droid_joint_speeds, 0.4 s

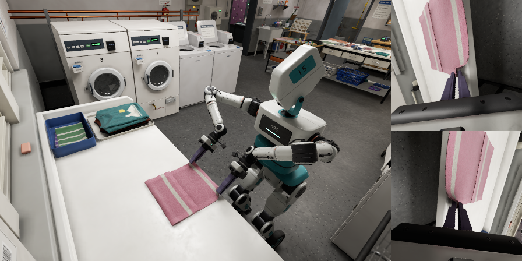R joints 102 54 -120 130 -151 63 4, 533 -202 882, 77 5 -64, 64 5 77, 8. L joints 115 8 -127 119 -132 73 39, 514 51 883, 76 5 -65, -65 -4 -76, 9. Torso joints 295. Base. Camera 1017 553 1731, -45 -69 -57, -86 51 6

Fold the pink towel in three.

[0.00, 0.00, 0.00, 0.00, 0.00, 0.00, 0.00, 0.98, 0.00, 0.00, 0.00, 0.00, 0.00, 0.00, 0.00, 0.97, 0.000, 0.000, 0.000, 0.000]
